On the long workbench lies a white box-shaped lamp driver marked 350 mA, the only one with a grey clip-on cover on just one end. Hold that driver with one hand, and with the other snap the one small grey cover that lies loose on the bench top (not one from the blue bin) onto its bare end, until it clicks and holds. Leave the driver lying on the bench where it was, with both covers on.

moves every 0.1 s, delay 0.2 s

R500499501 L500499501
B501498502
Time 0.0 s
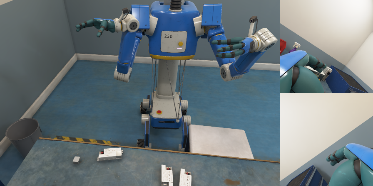C537 R442583472450512414413487548096t515488623i521606624m504606625e473662510 L571581423401511513514512598096t515512623i521394624m504394625e625647489

B503492505
B507484511
B510475517
B513467522
B516461526
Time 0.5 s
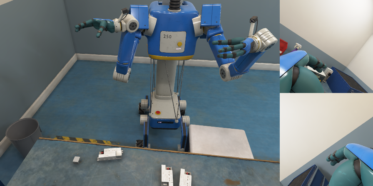C537 R441582467452511413412487546096t515488623i521606624m504606625e471663507 L572581422401511510511513599096t515512623i521394624m504394625e623647489

B520455531
B522449535
L500499500 B525444538
B526441540
B528438543
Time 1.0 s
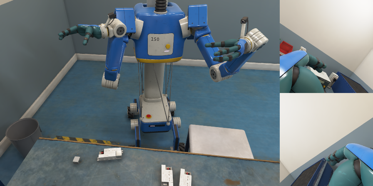C537 R429583446462512408408487536096t515488623i521606624m504606625e456663491 L564581415401511499500512599096t515512623i521394624m504394625e610647488

B528436544
B529435544
B529436544
B528437544
B527439542
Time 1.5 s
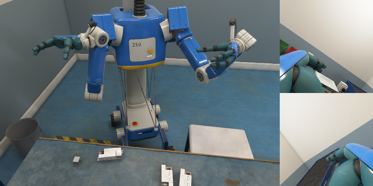C537 R418583413478512403403487521096t515488623i521606624m504606625e438663462 L556581404402511483484512598096t515512623i521394624m504394625e590647484

B525442540
B523447536
R502497503 B521452533
B518458529
B515465524
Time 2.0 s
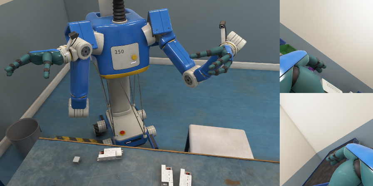C537 R412583381492512401401487506096t515488623i521606624m504606625e425662432 L550581393406511469470512595096t515512623i521394624m504394625e572647477

B512471519
B508480514
B505488508
hold
hold
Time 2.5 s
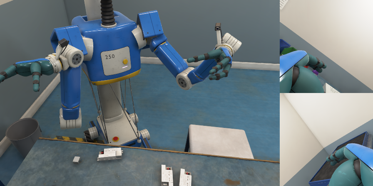C537 R411584365500512401401488499096t515488623i521606624m504606625e421662415 L548581387408511462463512592096t515512623i521394624m504394625e563647472

hold
hold
hold
hold
Rm500497500
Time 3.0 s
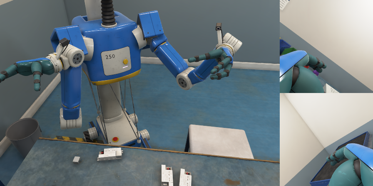C537 R412583365500512401401487498096t515488623i521606624m504606625e420662414 L549581388408511462463512592096t515512623i521394624m504394625e562647472

Ri498500500m500480498
Ri496500500m500453483
Ri495500500m502443459
Ri496500500m502459454 L500499501
Rm502483466
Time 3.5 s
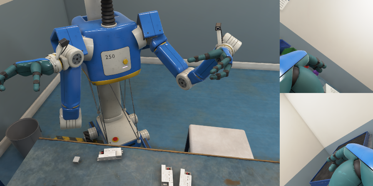C537 R412583365500512401401487498086t515488623i519605624m504572617e420662414 L549581387408511462463512592096t515512623i521394624m504394625e562647472

hold
Rm500499495
Rt500502501i500496501 Lt500498501i500502501m500502500
R502505497503496500500t500511501i500483499m500500499e507504505 L493505500501501499500t500489501i500512501m500512500
R506513490507491500500t500511501e511507509 L484515499502502497500
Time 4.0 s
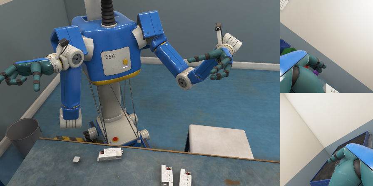C537 R412583365500512401401487498072t515488623i516605624m506544575e420662414 L549581387408511462463512592096t515512623i521394624m504394625e562647472

R510524484511486500500t500513501i500487493e508510512 L474526497503502495500t500488500i500512500m500512500
R512532482514482501500i500487483e502512514 L467534496504503493500t500494501i500502500m500501500
R512539484516479502500t500505499i501489485e499514516 L462539495504504493500t500498500i500501500m500501500
R513542487517478503500i501490490e496514517 L460539495504504493500t500492500i500504500m500502500
R513543492516479504500t500504494i500497498e489514517 L462539495504504492500t500482499i500512500m500507499
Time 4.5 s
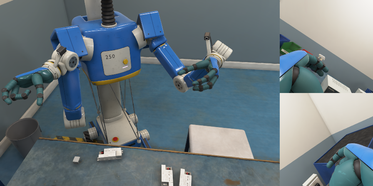C537 R417595358521529407404489475043t515503626i516580613m506544574e423666418 L537594386408520466467510594076t515498625i521408626m504406625e559652473

R513543496516479505500t500510487i500496500e483513517 L463539495504504492500t499500500i500501500m500501500
R512544500515478507500t500512483e483513518 L463539495504504492500t500505500m500501500
R511544503515478509500t500510486e485513519 L462539495504504492500
R511544506514479510500t500507494e486512519 L463541495504504492500
R511543508513479510500t500501503i501495498m500500499e485511520 L463540495504504492500
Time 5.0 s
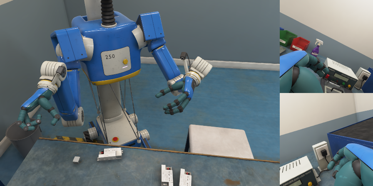C537 R425620356548556433422492438028t516515611i516573608m506544574e417673428 L518615383410534474475507597069t515494625i521411626m504409625e551661476

R511544511512478511500t501503499i500500499m501500500 L464541495504504492500e497505505
R510543513512478512500t501505497i501496498m500500499 L465541495504504492500e501503505
R510542515511479514500t501512494i501492497m500500497 L467543496503504492500e497504504
R510542516509479514500t500500499i499502501m500500501 L467542497503504493500e493505501
R509540516507480514500i499505502m500500501 L469541497503504493500e500500500
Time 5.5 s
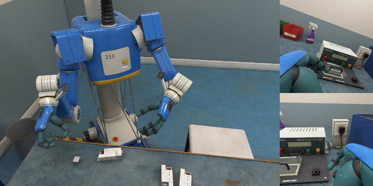C537 R431644362553578468452496412019t516522607i517569606m506544574e409679438 L499638380414548484483503599071t515496625i521410626m504410625e547665478

R508537515506481513500 L472538497503503493500e500499499
R507529513505484511500 L480531498502502494500
R505523511503488508500 L485525499501502495500
R503513507501493505500 L491515500
R501505504 L496505501
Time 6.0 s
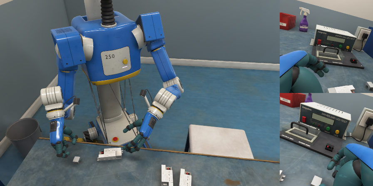C537 R434663370540591493483499401022t516521606i517572608m506544574e399682448 L486658378420559491489500599071t515496625i521410626m504410625e545666479

R501499502500499501500
hold
hold
hold
hold
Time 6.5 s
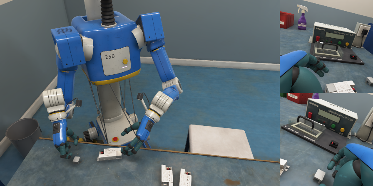C537 R435666371537593495488500401022t516521606i517572608m506544574e397682451 L484661378420560492490500599071t515496625i521410626m504410625e544667479

R500497501 L501497502
hold
R501497501
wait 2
L500498501m500501500
R500500497 L496499498t500496500i500504500m500505500e501497495
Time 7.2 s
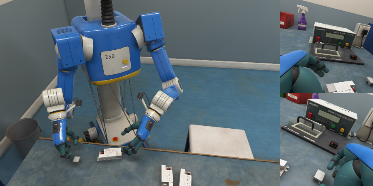C537 R435666371537593495488500401022t516521606i517572608m506544574e398682450 L484661378420560492490500599071t515496625i521410626m504410625e544667479

R500502492 L491502494e502494492
R500506490 L488507492t500496500i500504500m500505500e502493491
R501511490500501500500 L488512492t500496500i500504500m500503500e498496493
R501514494 L492515495500500500500t500493500i500505500
R501514498 L496516498t500498500i500502500
R500511500 L499515500t500490499i500507499m500505499
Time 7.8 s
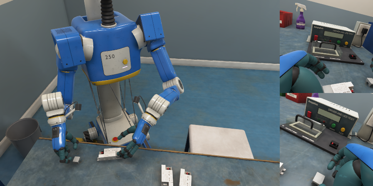C537 R435669367537593495488500401022t516521606i517572608m506544574e398682449 L480664375421560492490500600062t515492625i521414626m504415625e545665476

R500509501 L500512501500500500500t500501500i500499500m500501500
L500506501
hold
Lt500503500i500499500
hold
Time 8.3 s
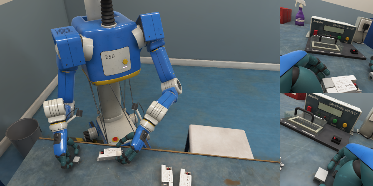C537 R435675366537593495487500401022t516521606i517572608m506544574e398683453 L478671374420560492490500600054t515487624i521418625m504418625e543667477

hold
R501499501t501512500i501488500 Lt500488500i500512500m500512500
R502499501500499499500
Ri501489500 Lt500488500i500512500m500512500
R500498501500500500500t500502500i500500499 Lt500496500m500505500
Rt500496498i501498498m500500499 Lt500499500i500501500m500500499
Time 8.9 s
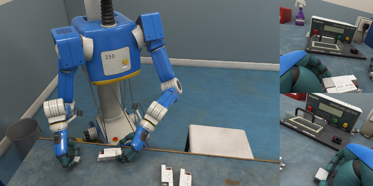C537 R435675366538593495488500401010t517529607i517564608m506544574e398683453 L479671374421560492490500600038t515480625i521427626m504427625e543667477

Rt500498498i501496497m500500497 Lt500495499i500503499m500501499
Rt500498498 Lt500493498
Rt500502499i500496499m500500497 Lt500491498i500506499m500504500
Rm500500497
R501497501500499500500m500500497
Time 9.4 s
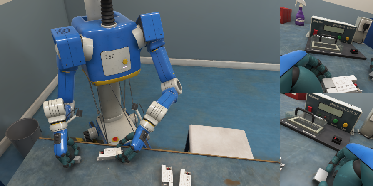C537 R435675366537593495488500401012t517526606i518562607m506544571e398683453 L478671374421560492490500600036t515479624i521428625m504428625e543667477

R501492501500496500500i501495499m500500497 Lt501493499
R500486501500493500500t500502499m500500497
R500482500500491500500m500500497
R500482500500489500500
R502487501500484500500m500501498
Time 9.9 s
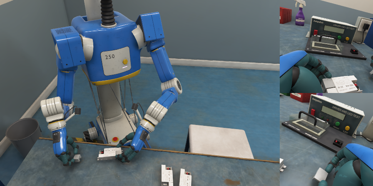C537 R435672367538593498494500400011t518527606i518562608m506544567e397682451 L479671374421560492490500600036t515479624i522429626m504428626e543667477

R504490501500478500500
R507493501500470500500
R509493502500463499500
R511493503500459499500e482480472
R512493503499458499500e474473469
